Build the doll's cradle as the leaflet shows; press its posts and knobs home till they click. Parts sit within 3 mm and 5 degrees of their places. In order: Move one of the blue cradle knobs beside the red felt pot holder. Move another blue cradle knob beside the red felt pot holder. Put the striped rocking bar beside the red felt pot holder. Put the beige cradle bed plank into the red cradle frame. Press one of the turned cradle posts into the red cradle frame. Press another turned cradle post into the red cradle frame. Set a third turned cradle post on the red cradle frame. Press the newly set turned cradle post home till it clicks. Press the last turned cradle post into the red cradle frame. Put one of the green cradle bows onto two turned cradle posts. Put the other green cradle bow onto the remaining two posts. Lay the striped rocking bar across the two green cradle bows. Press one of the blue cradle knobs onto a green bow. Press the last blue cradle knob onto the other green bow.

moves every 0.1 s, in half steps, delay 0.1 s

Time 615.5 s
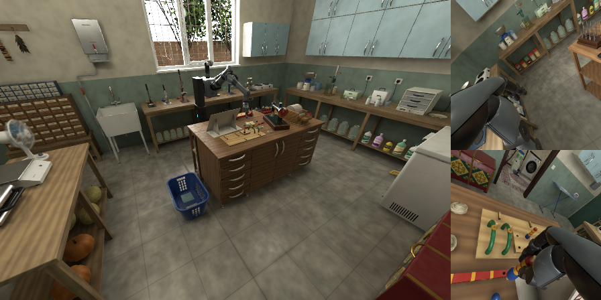C532 R563678751500600499489499401004t516537622i525560625m506556624r486543556e499572788 L538620996499600500414499450096t517513622i529394623m506393625r482393621e444621999

R488492609500524502500
R478492608500524502500
R463494602500522502500
R448492598500522502500
R437492591500522502500
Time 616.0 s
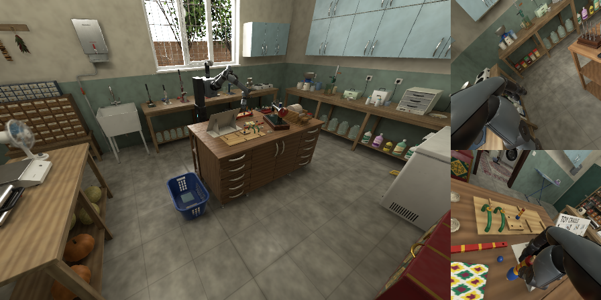C532 R557675779500600497469497405004t516537622i525560625m506556624r486543556e499571789 L538620996499600500414499450096t517513622i529394623m506393625r482393621e444621999

R426492580500522500500
R419496575500520500500i498476489
R422514567500518502500
R429534558500518502500
R453552539500512502500
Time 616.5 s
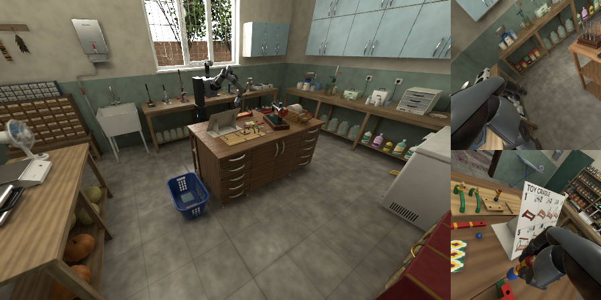C532 R538676798500600496453496412004t516537622i525560625m506556624r486543556e497567791 L538620996499600500414499450096t517513622i529394623m506393625r482393621e444621999

R477560521500506502500t506528487i498478491m500487494
R491554507t505523490i498481492m500490495
R496540503
R498520500
hold
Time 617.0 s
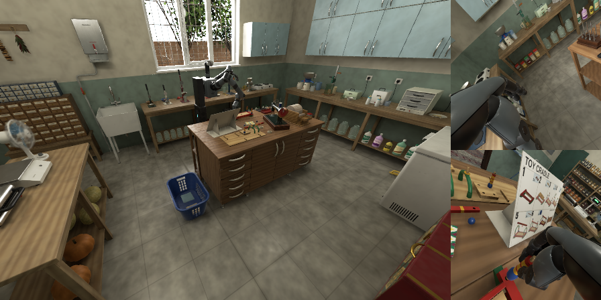C532 R533689803499600496449496414005t517537623i525560625m506555624r486543556e503577787 L538620996499600500414499450096t517513622i529394623m506393625r482393621e444621999

hold
hold
R500500500
R500502500498500502500
R498502502494500503500
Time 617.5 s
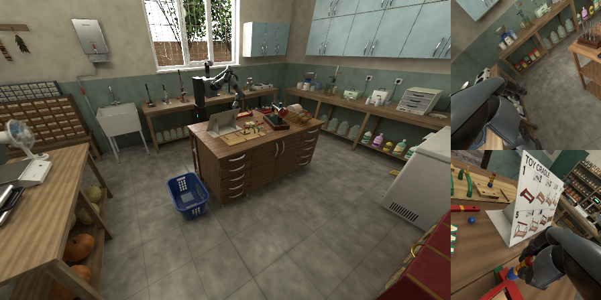C532 R532689802499600496449496414005t517537623i525560625m506555624r486543556e504578787 L538620996499600500414499450096t517513622i529394623m506393625r482393621e444621999

R499502504492500503500
R501504504492500503500
R500506502
R500506500
R498506500
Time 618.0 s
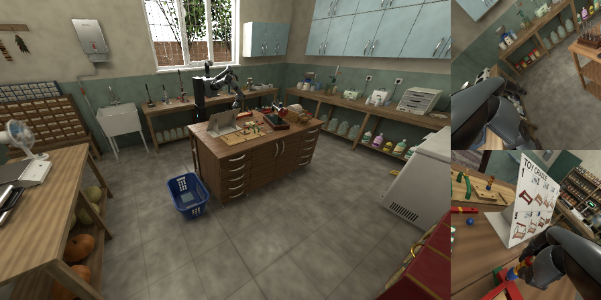C532 R532690803497599490449490415005t517537623i525560625m506555624r486543556e506582786 L538620996499600500414499450096t517513622i529394623m506393625r482393621e444621999

R498506500
R500506500
R500506500
R500506500
R500506498
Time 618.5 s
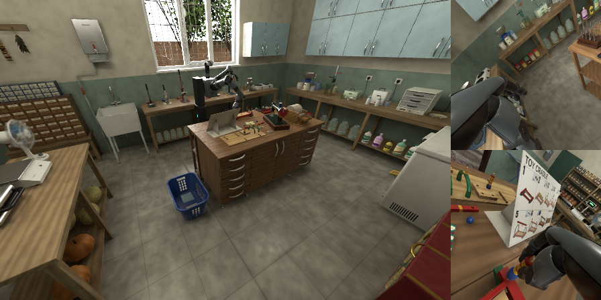C532 R532692803497599490449490415005t517537623i525560625m506555624r486543556e507584785 L538620996499600500414499450096t517513622i529394623m506393625r482393621e444621999

R500506500
R500506500
R500506500
R500506500
R500506500
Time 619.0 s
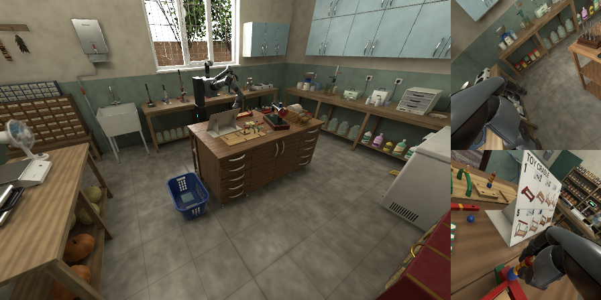C532 R532694803497599490449490415005t517537623i525560625m506555624r486543556e507586785 L538620996499600500414499450096t517513622i529394623m506393625r482393621e444621999

R500506500
R500508500
R500506500
R500504500
R500500500t504527488i498478490m500489494
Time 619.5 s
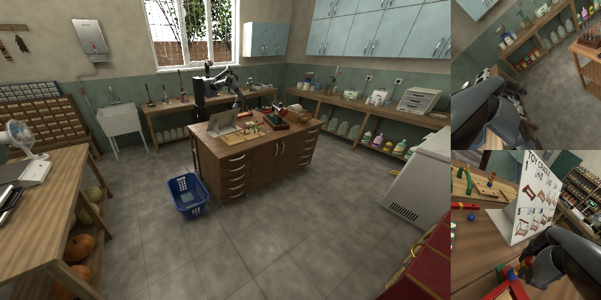C532 R532695803497599490449490415005t517537623i525560625m506555624r486543556e508587785 L538620996499600500414499450096t517513622i529394623m506393625r482393621e444621999

hold
Rm500490495
hold
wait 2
Rt503515495i499488496m500494498
Rt500501500i500499500m500499500
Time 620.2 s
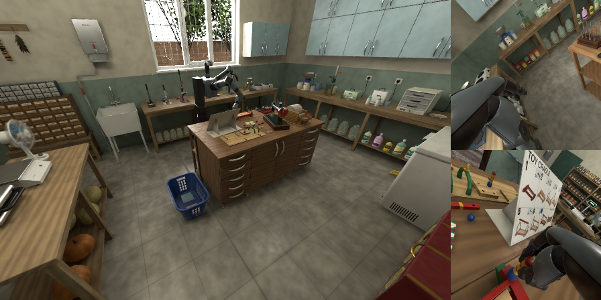C532 R532695803497599490449490415005t516537623i525560625m506555624r486543556e508587785 L538620996499600500414499450096t517513622i529394623m506393625r482393621e444621999

Rt500499500i500501500m500501500
Rt500499500i500501500m500502500
Rt500499499i500502499m500502499
Rt500498500i500502500m500503500
Rt500492500i501507499m500510500r500499503
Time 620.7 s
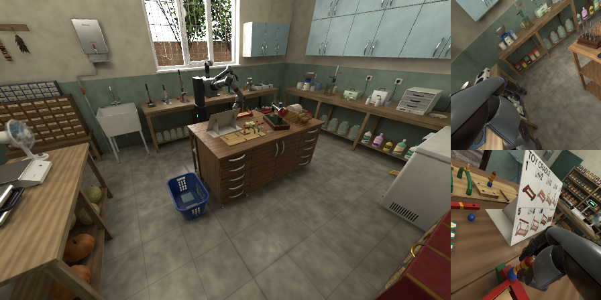C532 R532695803497599490449490415010t516534623i525563625m506557624r486543556e508587785 L538620996499600500414499450096t517513622i529394623m506393625r482393621e444621999

Rt500490501i501508500m500512501r500499505
Rt501493501i500505500m500509501r500499505
Rt501497500i500501500m500503500r500499506
Rr500499505
Rr500499504
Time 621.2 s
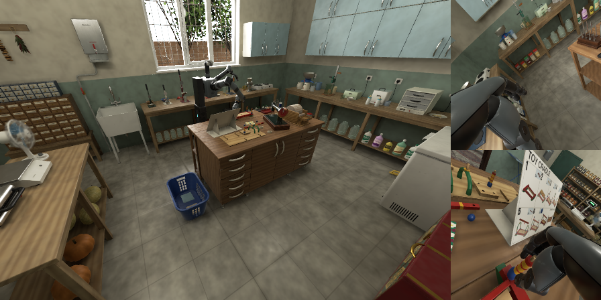C532 R532695803497599490449490415028t517525624i526570625m506569624r487541563e508587785 L538620996499600500414499450096t517513622i529394623m506393625r482393621e444621999

hold
hold
R500484502
R501468504
R501452504502500500500
R498442500506500499500
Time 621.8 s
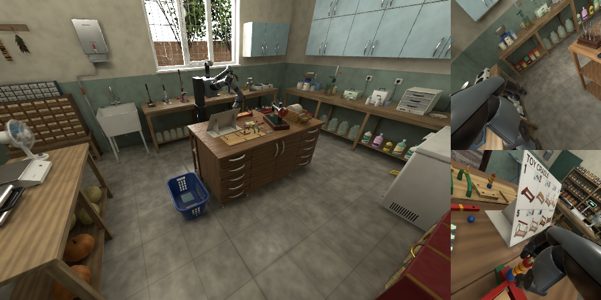C532 R532692803497599490449490415028t517525623i526569625m506569624r487540566e507584785 L538620996499600500414499450096t517513622i529394623m506393625r482393621e444621999

R497444496512500496500
R497458492513500494500
R497484492511500494500
R497508496
R500512498
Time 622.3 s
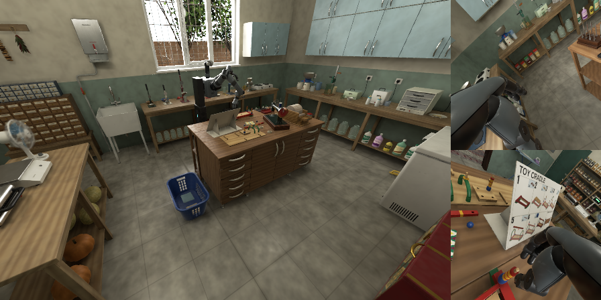C532 R532680802500600499449499414028t517525623i526569625m506569624r487540566e498568791 L538620996499600500414499450096t517513622i529394623m506393625r482393621e444621999

hold
hold
hold
hold
hold
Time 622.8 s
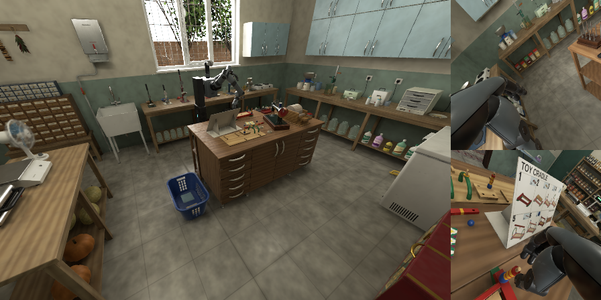C532 R532682802500600500449500414028t517525623i526569625m506569624r487540566e499569790 L538620996499600500414499450096t517513622i529394623m506393625r482393621e444621999

R502518498i500499500
R501534496502498500500t500507499i500496499m500497499r500500499
R501542496t500501500i500498500m500499500r500500501
R500542498t500505499i500497499m500498499r500500501
R500540500t501512497i499494499m500494499r500500498
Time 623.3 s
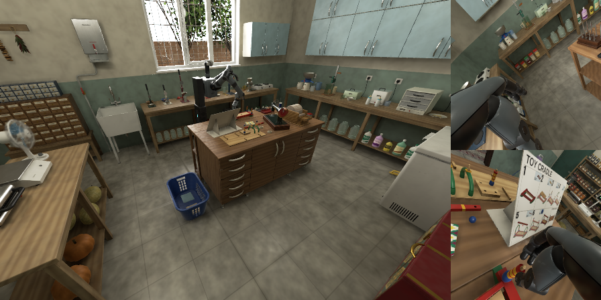C532 R532688802500600501450501414022t517528623i525567624m506567624r487540566e501573789 L538620996499600500414499450096t517513622i529394623m506393625r482393621e444621999

R500532500t500501500i500499500m500500501r500500499
R500518500t500505499i500497500m500498500r500500498
Rt499492502i500503501m500503501r500500502
hold
hold
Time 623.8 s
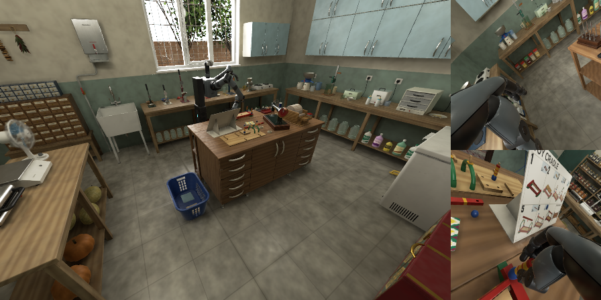C532 R532695802500600501450501414015t517533622i525564624m506565624r487540565e505579786 L538620996499600500414499450096t517513622i529394623m506393625r482393621e444621999

Rt500502500i500497500m500497500
Rt500505500i500495500m500496500
Rt500505500m500496500
Rt500504500i500495500m500496500
Rt500504500i500495500m500496500
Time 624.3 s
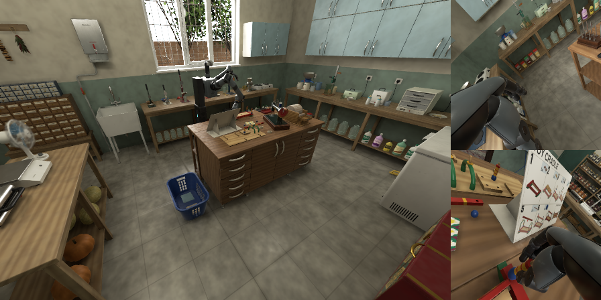C532 R532695802500600501450501414014t517531623i525562625m506563624r487540567e504579786 L538620996499600500414499450096t517513622i529394623m506393625r482393621e444621999

Rt500504500i500495500m500496500
Rt500499500i500499500m500498500
Rt502515495i499493497m500494497r500500498
Rt504529488i499486494m500488494r500500497
Rt505537481i499482492m500483491
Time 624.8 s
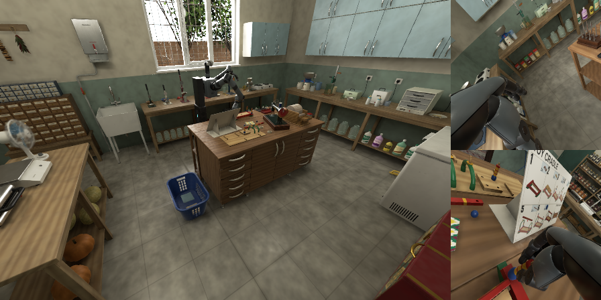C532 R532695802500600501450501414008t517533623i524557625m506559624r487540567e504579786 L538620996499600500414499450096t517513622i529394623m506393625r482393621e444621999

Rm500483491r500500497
Rt505535482i499482492m500482490r500500497
Rm500481490r500500497
Rr500500497
hold
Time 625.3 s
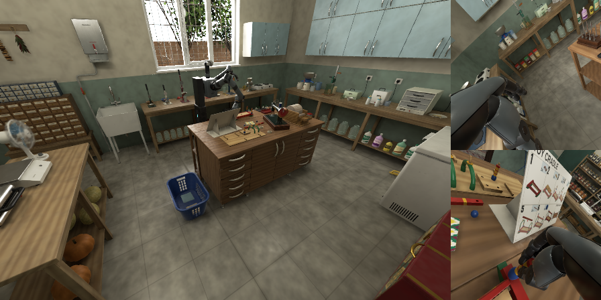C532 R532695802500600501450501414005t516537623i524556624m506559624r487540562e505579786 L538620996499600500414499450096t517513622i529394623m506393625r482393621e444621999

Rr500501497
R500504500
R500506500
R498508502r500501498
R498512502
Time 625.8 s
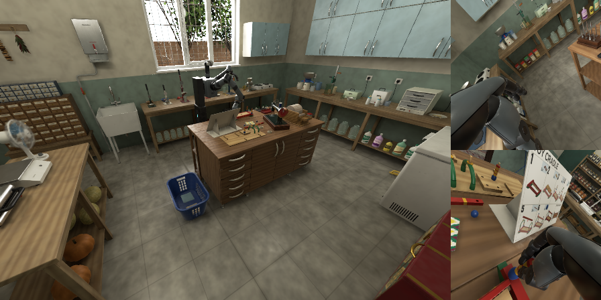C532 R532695802500600500450501414004t516537623i524556624m506559624r487541558e505580786 L538620996499600500414499450096t517513622i529394623m506393625r482393621e444621999

R500514500
R500516500
R498518502
R497520504
R502500500500500500500
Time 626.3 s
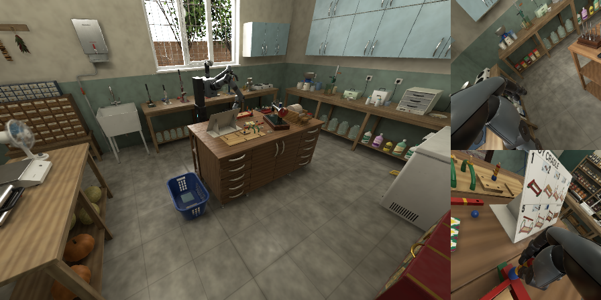C532 R532696801501600500450500414004t516537623i524556624m506559624r486542556e505581786 L538620996500600500414499450096t517513622i529394623m506393625r482393621e444621999

hold
hold
hold
hold
hold
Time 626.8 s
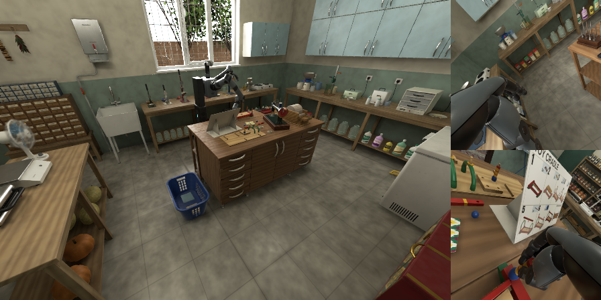C532 R533696801500600500450500414004t516537623i524556624m506559624r486542556e505580786 L538620996499600500414499450096t517513622i529394623m506393625r482393621e444621999

hold
R498504502502500500500
R496506503
R496508503502500500500
R496512503
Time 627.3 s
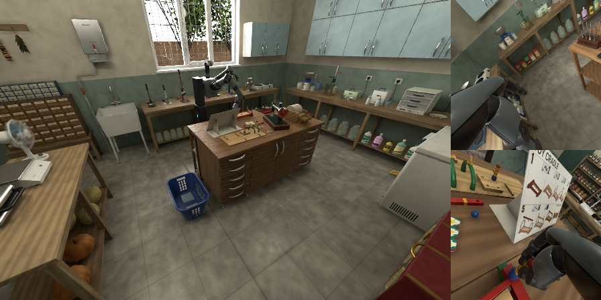C532 R532695801501600500450500414004t516537623i524556624m506559624r486542556e505580786 L538620996499600500414499450096t517513622i529394623m506393625r482393621e444621999

R498514502
R498518502
R499520504
R499522504
R498526502
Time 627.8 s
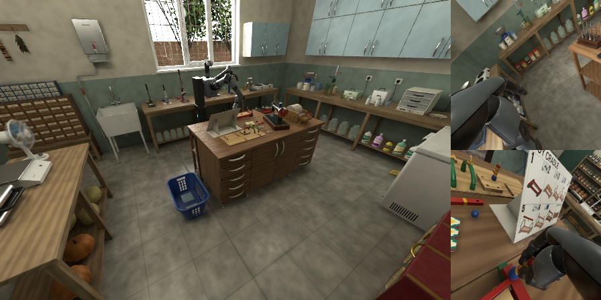C532 R532696801501600500450500414004t516537622i524556624m506559624r486542556e505581786 L537620996500600500414499450096t517513622i529394623m506393625r482393621e444621999

R502502500500500500500
hold
R502504498
hold
hold
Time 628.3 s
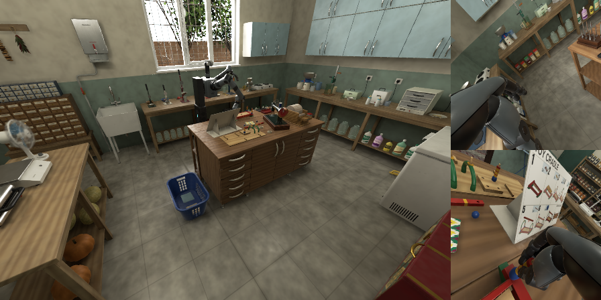C532 R533696801500600499450500414004t516537623i524556624m506560624r486542556e505581786 L538620996499600500414499450096t517513622i529394623m506393625r482393621e444621999

hold
R498498500
R498494500
R500494498
hold
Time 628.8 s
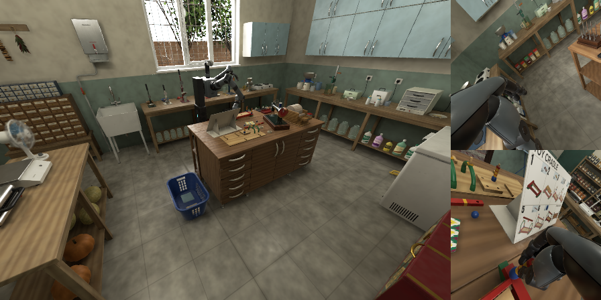C532 R533695801500600499450500414004t516537623i524556624m506560624r486542556e505580786 L538620996499600500414499450096t517513622i529394623m506393625r482393621e444621999

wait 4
Rt506534483m500482491r500501500
R500498502t502517494i499492497m500491496
Rt500499500i500501500m500499500r500499500
Rm500501500r500499500
Rt500499500i500501500m500502500
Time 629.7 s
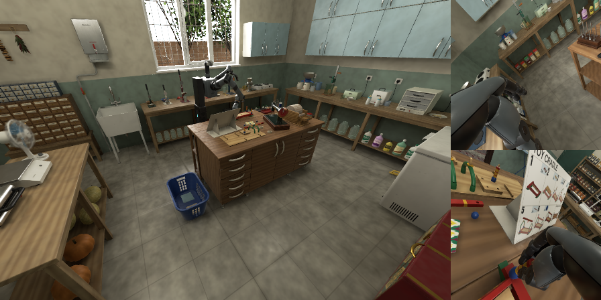C532 R533695801501600499450500414006t516535623i524556624m506560625r486543556e505580786 L538620996499600500414499450096t517513622i529394623m506393625r482393621e444621999

Rt500499500i500502500m500502500
R500496500t500497500i500503500m500503500
R500482500t500491500i501511500m500509499r500499504
R502464498i501512499m500509499r500499505
R510448483500496500500t501494500i501509500m500505500r500499505
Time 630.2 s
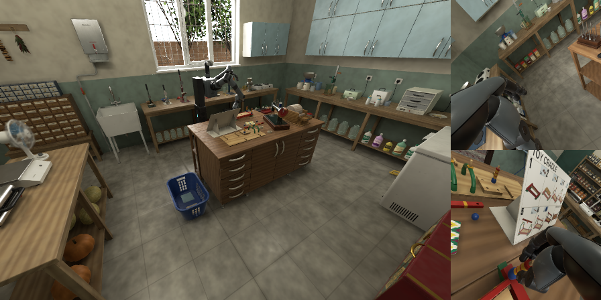C532 R533692801501600500450500414021t516529623i525565624m506568624r487541558e504578787 L538620996499600500414499450096t517513622i529394623m506393625r482393621e444621999

R525446462500494500500i500502500m500499500r500499506
R544466438500490500500r500499505
R558488418500488500500r500500504
R563500409500488500500
R564502407500486500500
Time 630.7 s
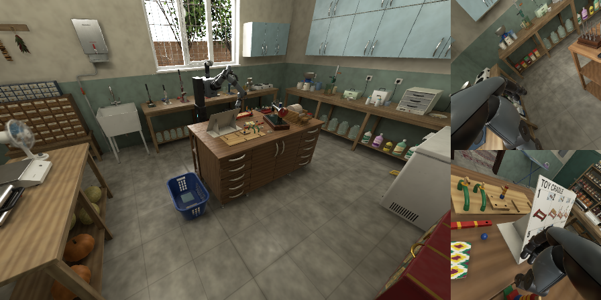C532 R544683787501600500457500410028t517525623i526569624m506569624r487540566e499569790 L538620996499600500414499450096t517513622i529394623m506393625r482393621e444621999

R564500407500486500500
R563498409500486498500
R561498409500486498500
R563498409498486498500
R563500409498486498500
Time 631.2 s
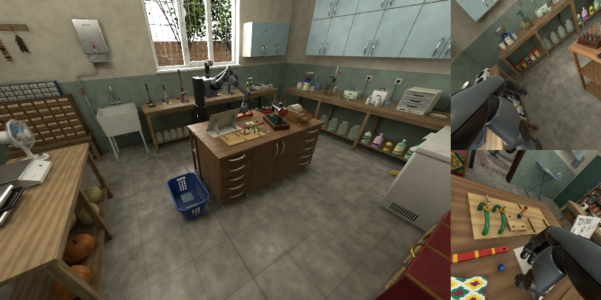C532 R559683764500600501467501406028t517525623i526569624m506569624r487540566e502575788 L538620996499600500414499450096t517513622i529394623m506393625r482393621e444621999

R562500407500486498500
R554500404500486498500
R543500401498486498500
R524500396498486498500
R504500393498486498500
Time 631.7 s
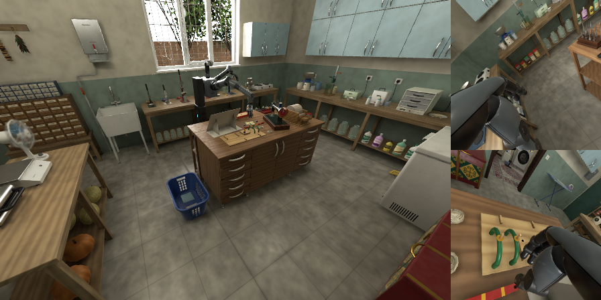C532 R574683739500600501479501402028t517525623i526569624m506569624r487540566e506587784 L538620996499600500414499450096t517513622i529394623m506393625r482393621e444621999

R478500396500486498500
R457502401500486498500
R441500407498488498500
R434498410498490498500
R432498414498492500500
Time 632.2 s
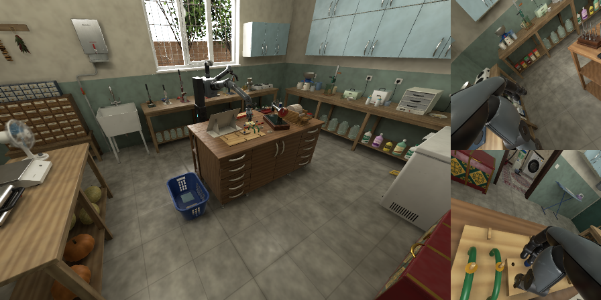C532 R566684710500600501493501400028t517525623i526569624m506569624r487540566e506591782 L538620996499600500414499450096t517513622i529394623m506393625r482393621e444621999

R435500418498492500500
R445510433500492498500
R457520449500494498500
R476528471
R493530491
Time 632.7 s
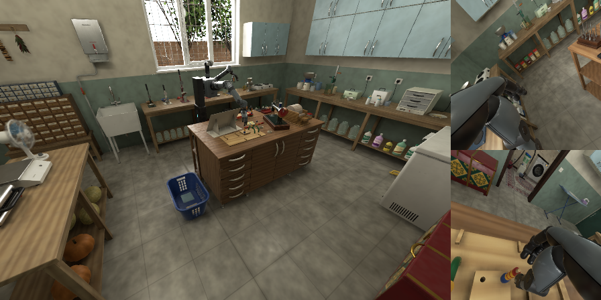C532 R552686692500600501500501400028t517525623i526569624m506569624r487540566e503595779 L538620996499600500414499450096t517513622i529394623m506393625r482393621e444621999

R500520500
hold
hold
hold
hold
R500516498500500502500t500501500i500499500m500498500
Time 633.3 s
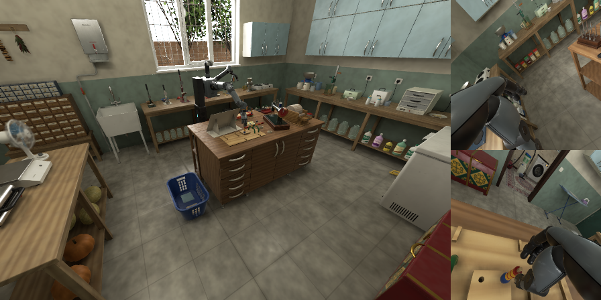C532 R552690691500600501500501400028t517525623i526569624m506569624r487540566e503599778 L538620996499600500414499450096t517513622i529394623m506393625r482393621e444621999

R498532498t500502500i500500501m500499500
R498542498t501512497i500495499m500495498r500500498
R500542498t500499500i500499500m500500501r500500501
R498538500t500508498i500495499m500495499r500500499
R498530500t499496502i500500501m500501501r500500501
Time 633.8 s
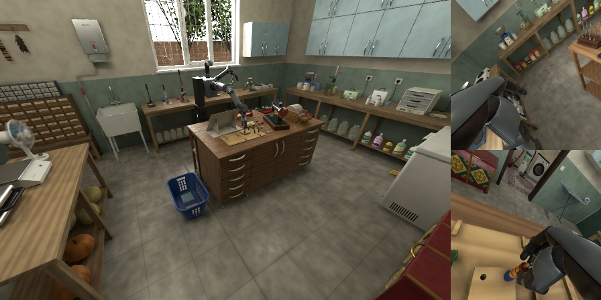C532 R551698691499600501500501400018t517531622i525566624m506566624r487540566e503606777 L538620996499600500414499450096t517513622i529394623m506393625r482393621e444621999

R500518500t500503500i500498500m500498499r500500499
Rt500495502i500502501m500502501r500500501
Rt500497501i500501500
hold
Rt500503500i500497500m500498500
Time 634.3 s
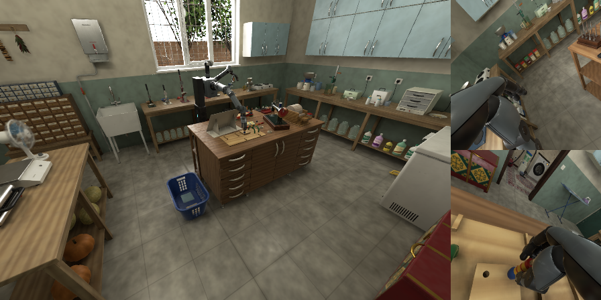C532 R551702691499600501500501400022t517528624i525566625m506566625r487540567e503610777 L538620996499600500414499450096t517513622i529394623m506393625r482393621e444621999

Rt500506500i500495500m500495500
Rm500495500
Rt500505500i500495500m500495500
Rt500505500i500495500m500495500
Rt500501500i499495500m500495500
Rt501507498i500496499m500497499
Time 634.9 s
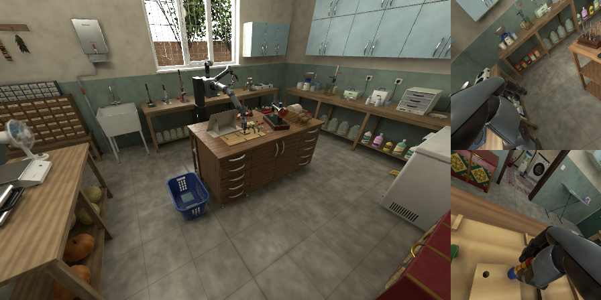C532 R551702691499600501500501400010t517534624i525560625m506560625r487540567e503610777 L538620996499600500414499450096t517513622i529394623m506393625r482393621e444621999

Rt503523491i499490496m500491495r500500497
Rt505536482i499484492m500486491
Rt505538479i498481491m500484490r500500497
Rt505537481i498480491m500483491r500500497
Rt506535481m500482490r500500497
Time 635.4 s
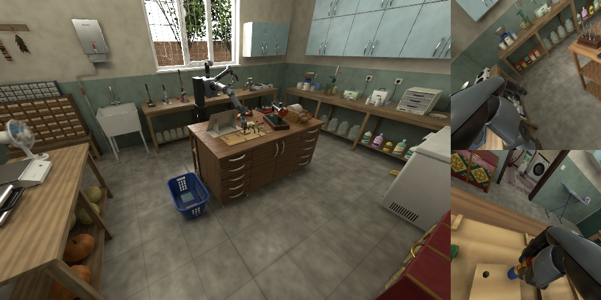C532 R551702691499600501500501400005t516537623i525559624m506558624r487540564e503610777 L538620996499600500414499450096t517513622i529394623m506393625r482393621e444621999

Rt506535482r500500497
Rr500500497
hold
R500496500r500501497
R500480502
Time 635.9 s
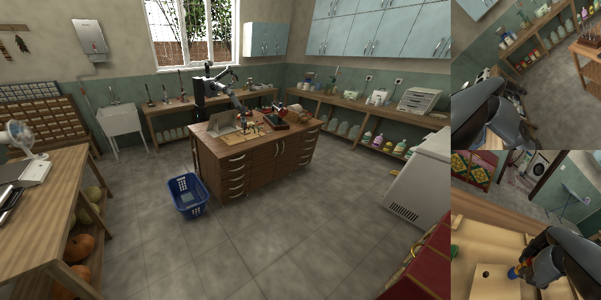C532 R551702691499600501500501400005t516537623i525559624m506559624r487541559e503610777 L538620996499600500414499450096t517513622i529394623m506393625r482393621e444621999

R501458504
R504434512500502500500r500501499
R509418523500504500500
R524422547500508502500
R538438572500512502500
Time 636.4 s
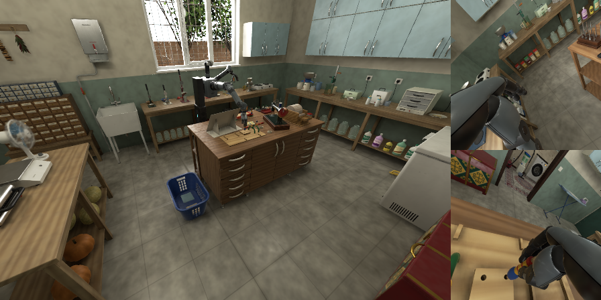C532 R552689693500600500498500400005t516537623i525559624m506558624r487542557e503597779 L538620996499600500414499450096t517513622i529394623m506393625r482393621e444621999

R548458586500516502500
R551474594500516502500
R553482598500518502500
R551482596500518502500
R545480599500518502500
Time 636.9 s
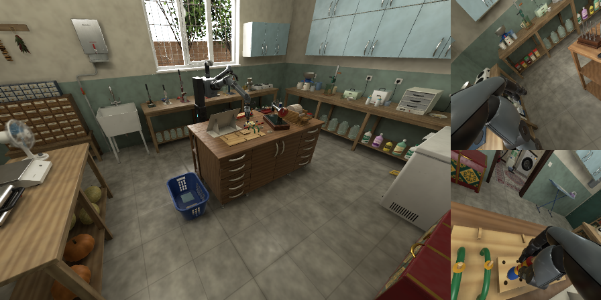C532 R564678715499600499484499401005t516537623i525559624m506558624r486542557e505584784 L538620996499600500414499450096t517513622i529394623m506393625r482393621e444621999

R536480602500520502500
R522478606500522502500
R506478608500522502500
R484476607500522502500
R467476603500524502500e485464512
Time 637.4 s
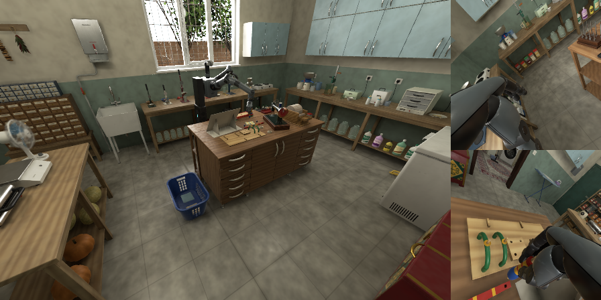C532 R571672743498600498467498406005t516537623i525559624m506558624r486542557e505580787 L538620996499600500414499450096t517513622i529394623m506393625r482393621e444621999

R453478599500524502500e480460513
R444478594500522502500
R439480591500522502500
R440478593502524502500
R440478593503524504500
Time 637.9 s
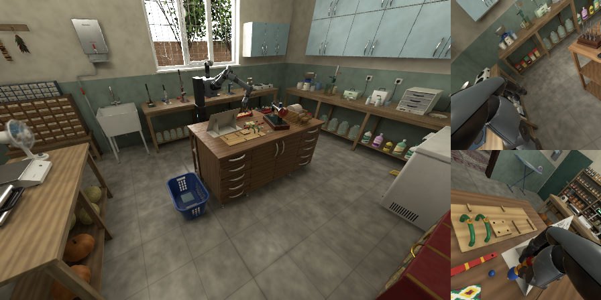C532 R559666768497600497448496415005t516537623i525559624m506558624r486542557e500568792 L538620996499600500414499450096t517513622i529394623m506393625r482393621e444621999

R439478591501522504500
R437478591500522502500
R437478591500524502500t507535482i498479491m500481490r500501500e474486499
R437478591501524504500e474502485
R439480591503522504500e478506483
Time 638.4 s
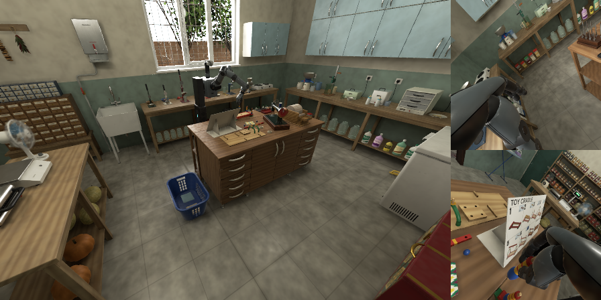C532 R542659792496600497432495427005t516537623i525559625m506558624r486543557e494560796 L538620996499600500414499450096t517513622i529394623m506393625r482393621e444621999

R439480591502522502500e483502492
R440482593500524502500e492498499
R439498591501524504500
R443518586501522504500
R455552573502518502500
